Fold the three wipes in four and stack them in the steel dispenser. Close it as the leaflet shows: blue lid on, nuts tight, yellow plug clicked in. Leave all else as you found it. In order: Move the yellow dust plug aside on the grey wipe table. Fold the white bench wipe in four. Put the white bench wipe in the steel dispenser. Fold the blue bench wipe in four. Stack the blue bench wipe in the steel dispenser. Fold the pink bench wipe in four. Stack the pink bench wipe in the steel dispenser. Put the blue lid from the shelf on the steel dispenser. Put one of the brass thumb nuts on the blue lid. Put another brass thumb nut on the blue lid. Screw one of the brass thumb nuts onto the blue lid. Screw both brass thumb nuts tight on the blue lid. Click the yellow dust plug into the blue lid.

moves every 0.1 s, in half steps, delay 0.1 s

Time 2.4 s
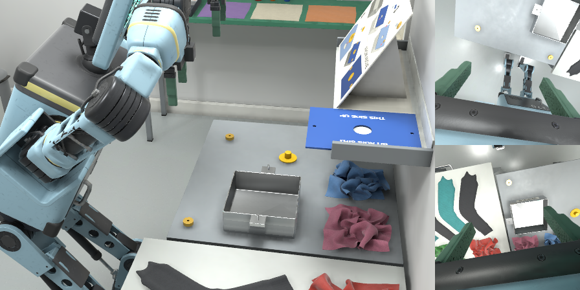C532 R469657557500600500513500599110e446630488 L494644628500600500487500401110e462626688

hold
B501501500
B502505500
B504509500
B507514500
B509518500
B511522500
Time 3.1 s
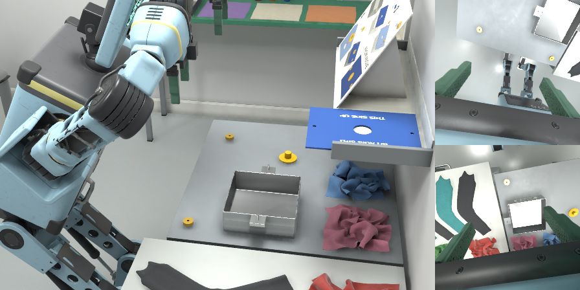C532 R471657561500600500513500599110e450630494 L497644632500600500487500401110e465626693

B513526500
B514529500
B515532500
B517534500
B518535500
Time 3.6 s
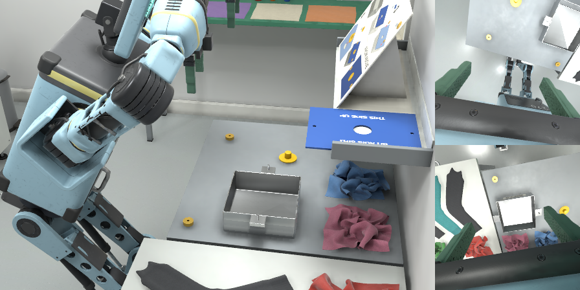C532 R480657574500600500513500599110e457630505 L505644645500600500487500401110e473626705

B518536500
B518537500
B518537500
B518537500
B518535500
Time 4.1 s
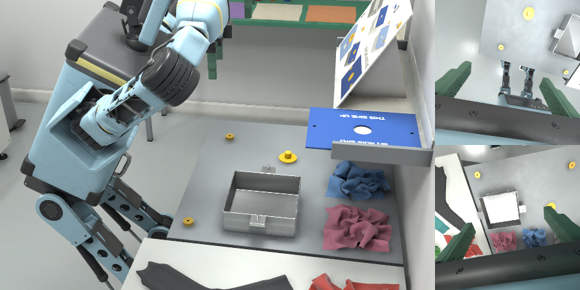C532 R492657593500600500513500599110e470630524 L518644664500600500487500401110e485626724

B517533499
B515531499
B513528500
B512525500
B511522500
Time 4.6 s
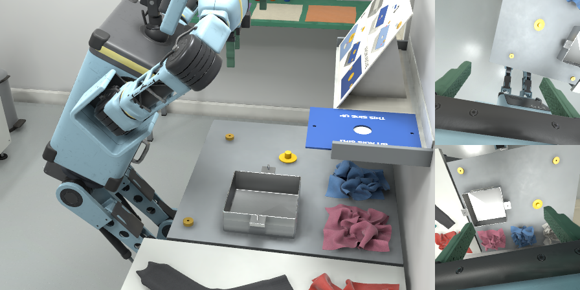C532 R504657609500600500513500599110e481630540 L529644680500600500487500401110e497626740

B509518500
B506513500
B504508500
B502504500
hold
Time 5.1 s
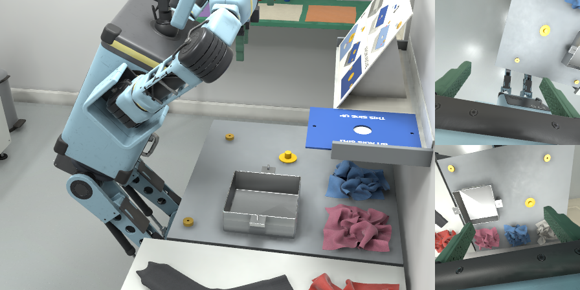C532 R509657618500600500513500599110e486630549 L535644688500600500487500401110e502626748

hold
hold
hold
hold
R509510505500500500497
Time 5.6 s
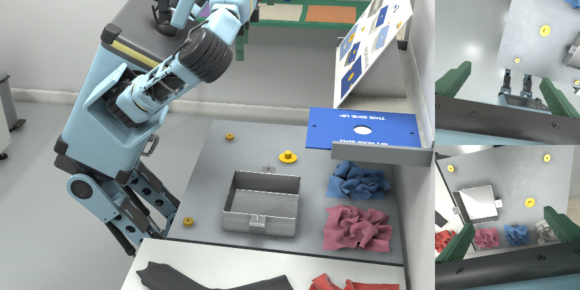C532 R509657618500600500513500599110e486630549 L535644688500600500487500401110e502626748

R518524509500502500491
R531544517500504500500
R541558524500504500492
R548568528500506500500e532524519
R550574529500506500492e530524519
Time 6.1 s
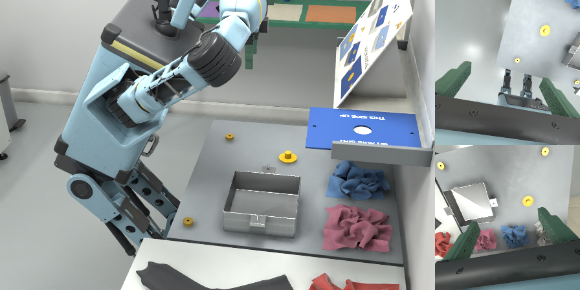C532 R517668622500600500515500599093e491633551 L535644688500600500487500401110e502626748

R547576526500506500500
R545578525501506498492
R543580523501506498500
R542580522500506500492
R540580522500506500500e526532520
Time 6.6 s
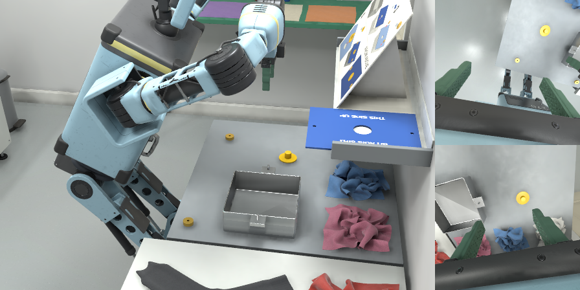C532 R529689629500600500521500598071e500642557 L535644688500600500487500401110e502626748

R536580521501506498492
R532582517501506498500
R532584517502504501495
R531584517502504501500
R527584516500504500495e519538520
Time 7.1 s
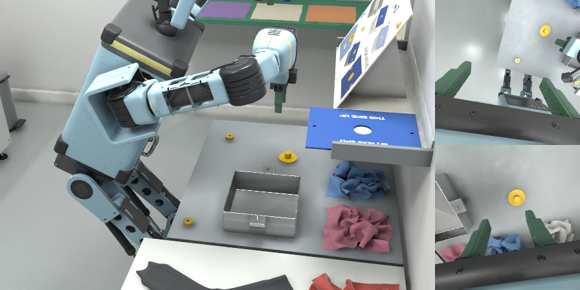C532 R539712634499600500526500596056e508653562 L535644688500600500487500401110e502626748

R525586513
R523586513501504498496
R520584510
R517576507
R513558506500502500500
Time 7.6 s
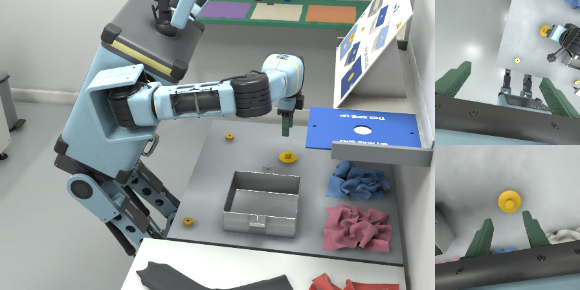C532 R546738638500600500529500596047e514668568 L535644688500600500487500401110e502626749

R507538504
R504518501
R500506500500500500497
R500500500
hold
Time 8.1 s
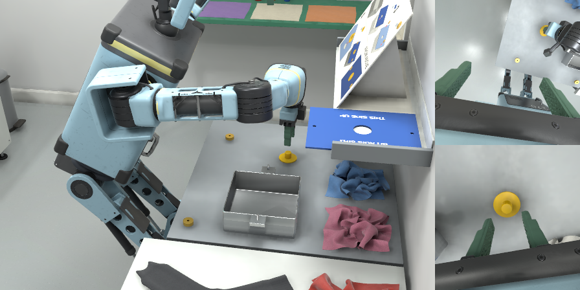C532 R547743638500600500530500595044e514671570 L535644688500600500487500401110e502626749

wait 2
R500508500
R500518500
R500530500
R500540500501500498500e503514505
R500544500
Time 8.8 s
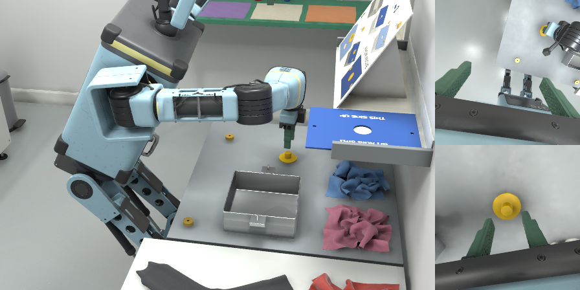C532 R547748638500600500530500595044e515674570 L535644688500600500487500401110e502626749

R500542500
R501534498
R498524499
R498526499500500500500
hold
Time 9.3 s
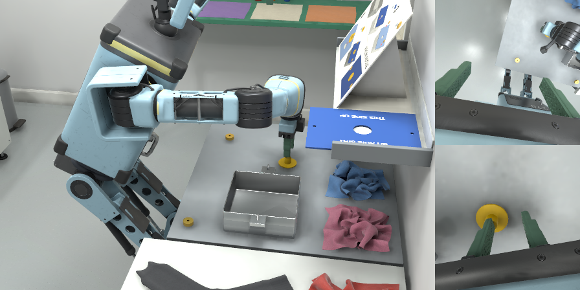C532 R547753638501600500530500595044e515676571 L534644688501600500487500401110e502626748

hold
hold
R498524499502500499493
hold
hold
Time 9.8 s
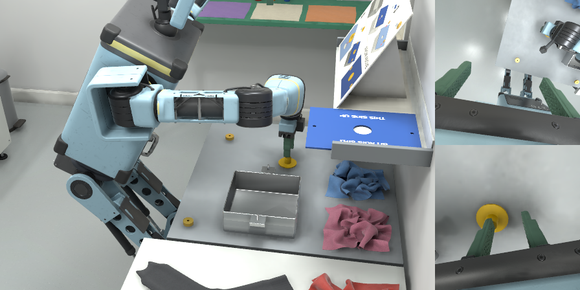C532 R547754638501600498530502595044e515676572 L534644688500600500487500401110e502626749

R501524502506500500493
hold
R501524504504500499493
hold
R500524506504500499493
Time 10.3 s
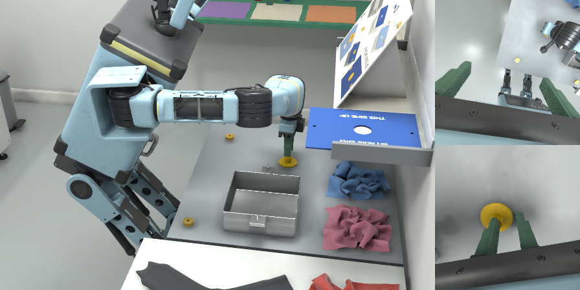C532 R546754637500600498530502595027e515676572 L534644688500600500487500401110e502626748

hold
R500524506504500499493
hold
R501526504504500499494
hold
